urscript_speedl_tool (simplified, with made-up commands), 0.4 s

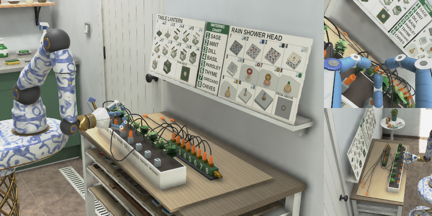R -163 576 1691, 78 1 63, 61 -22 -76, 30, tips 0 -23 133, 20 11 132, -20 12 133. Base. Camera 1623, 0 31 95, 100 0 0

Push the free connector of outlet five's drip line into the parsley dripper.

speedl(in_tool([0.178, -0.012, 0.125, 0.01, 0.06, 0.02]), a=5)
rq_move(201)
set_thumb([0.000, 0.000, 0.000])
set_index([0.000, 0.000, 0.000])
set_middle([0.000, 0.000, 0.000])
set_base([0.000, 0.000, 0.000])
